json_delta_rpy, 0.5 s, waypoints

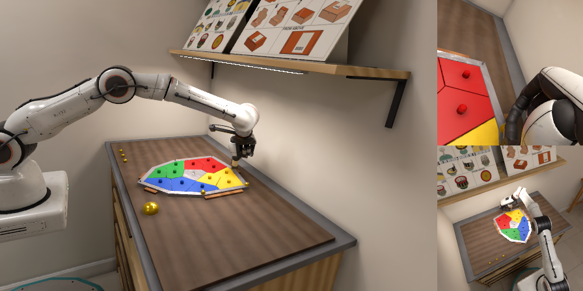R 812 -29 32, 3 3 -100, 55 83 5, 0, tips 24 58 152, 27 72 153, 9 63 90, -14 59 80, -31 59 72. Base. Camera 254 -886 482, 46 83 -33, 89 -45 9

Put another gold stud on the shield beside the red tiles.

{"arm": {"position": {"x": -12.1, "y": 7.6, "z": 18.7}, "rotation": {"roll": -0.1, "pitch": 0.5, "yaw": 1.6}, "grip": 0.15, "thumb": {"thumb_x": 0.0, "thumb_y": -19.9, "thumb_z": 1.8}, "index": {"index_x": -2.3, "index_y": 23.3, "index_z": 3.0}, "middle": {"middle_x": -1.0, "middle_y": -1.2, "middle_z": 16.1}, "ring": {"ring_x": 0.1, "ring_y": -1.4, "ring_z": 11.2}, "little": {"little_x": 0.4, "little_y": -2.7, "little_z": 8.7}}}
